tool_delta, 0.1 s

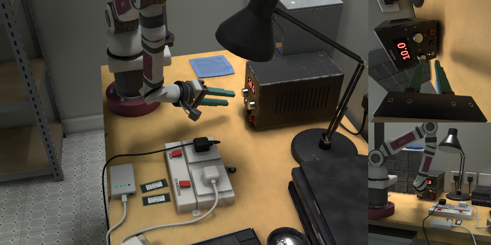R 95 704 993, 82 41 41, -48 87 8, 26. Camera 774, -3 62 78, 100 4 0

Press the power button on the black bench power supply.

R501498496500500500540
